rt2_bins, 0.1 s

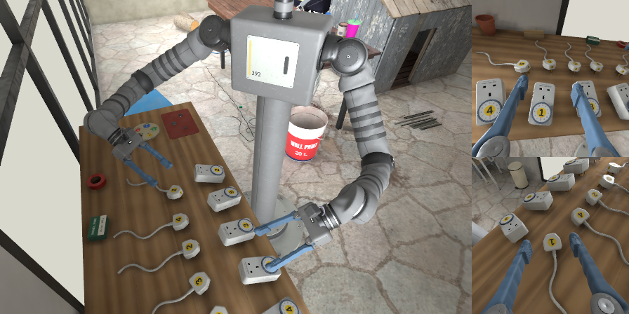R 508 -233 910, -2 78 -63, 100 4 2, 74. L 631 195 936, 54 -69 -49, -79 -61 0, 86. Camera 990 273 1611, -65 -30 -69, -41 91 0

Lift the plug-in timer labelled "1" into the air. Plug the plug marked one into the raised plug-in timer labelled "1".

0 127 130 124 127 128 129 102 130 127 124 128 128 128 78
